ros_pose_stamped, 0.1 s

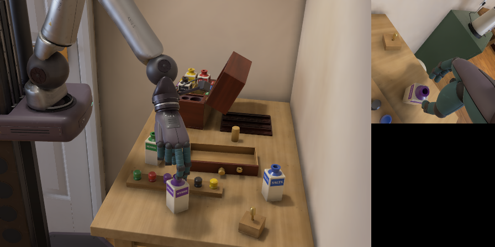R 440 -285 123, 0 0 -100, 27 -96 0, 48, tips 15 15 124, 23 78 126, 7 79 125, -10 40 66, -21 39 59. Base. Camera 443 -1122 667, 1 89 -45, 100 0 3
pose: {position: {x: 0.4401, y: -0.2847, z: 0.1235}, orientation: {x: -0.990, y: -0.138, z: 0.002, w: 0.001}}
gripper: {position: 0.0481}
thumb: {thumb_x: 0.0146, thumb_y: 0.0153, thumb_z: 0.1242}
index: {index_x: 0.0233, index_y: 0.0783, index_z: 0.1255}
middle: {middle_x: 0.0067, middle_y: 0.0785, middle_z: 0.1248}
ring: {ring_x: -0.0100, ring_y: 0.0401, ring_z: 0.0658}
little: {little_x: -0.0213, little_y: 0.0391, little_z: 0.0592}
base: {forward: 0.0000, left: 0.0000, turn_left: 0.000}

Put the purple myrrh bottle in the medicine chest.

pose: {position: {x: 0.4413, y: -0.2834, z: 0.1048}, orientation: {x: -0.991, y: -0.137, z: 0.002, w: 0.001}}
gripper: {position: 0.0386}
thumb: {thumb_x: 0.0146, thumb_y: 0.0202, thumb_z: 0.1242}
index: {index_x: 0.0233, index_y: 0.0734, index_z: 0.1256}
middle: {middle_x: 0.0067, middle_y: 0.0746, middle_z: 0.1248}
ring: {ring_x: -0.0101, ring_y: 0.0402, ring_z: 0.0660}
little: {little_x: -0.0209, little_y: 0.0391, little_z: 0.0592}
base: {forward: 0.0001, left: 0.0000, turn_left: 0.000}
